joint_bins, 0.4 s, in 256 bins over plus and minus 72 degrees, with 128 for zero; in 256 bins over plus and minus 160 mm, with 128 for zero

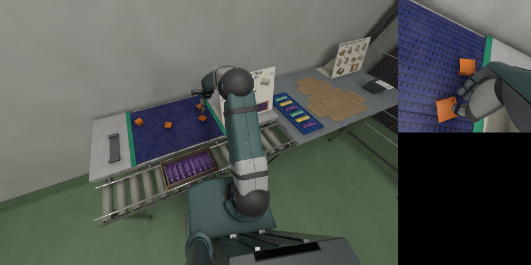R joints -4 46 83 39 14, 646 61 931, -42 12 -90, 89 -13 -43, 18, tips 15 30 124, 21 63 125, 4 63 125. Torso joints 668. Base. Head -7 56. Camera 11 164 1607, 56 -7 -83, -12 -99 0

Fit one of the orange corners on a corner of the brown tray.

128 135 127 122 122 48 128 128 128 128 128 128 128 128 128 128 128 128 128 128 128
